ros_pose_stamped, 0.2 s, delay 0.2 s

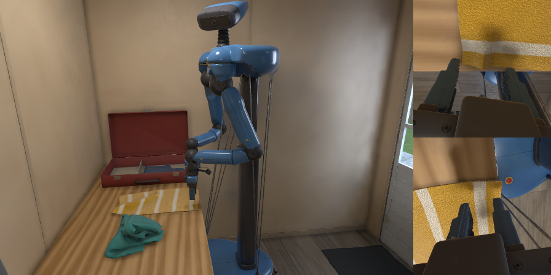R 216 -60 80, 0 0 -100, -100 0 0, 28. L 230 166 81, 1 0 -100, -19 -98 0, 56. Base. Camera 298 1511 785, -11 -96 -27, -99 12 -2
right_pose: {position: {x: 0.2158, y: -0.0596, z: 0.0800}, orientation: {x: -0.708, y: 0.707, z: 0.000, w: 0.001}}
right_gripper: {position: 0.0284}
left_pose: {position: {x: 0.2304, y: 0.1655, z: 0.0809}, orientation: {x: 0.995, y: -0.095, z: 0.003, w: 0.001}}
left_gripper: {position: 0.0561}
base: {forward: 0.0000, left: 0.0000, turn_left: 0.000}

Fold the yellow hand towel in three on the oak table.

right_pose: {position: {x: 0.2208, y: -0.0591, z: 0.0834}, orientation: {x: -0.708, y: 0.706, z: -0.001, w: 0.001}}
right_gripper: {position: 0.0674}
left_pose: {position: {x: 0.2345, y: 0.1664, z: 0.0838}, orientation: {x: 0.994, y: -0.110, z: 0.003, w: 0.001}}
left_gripper: {position: 0.0681}
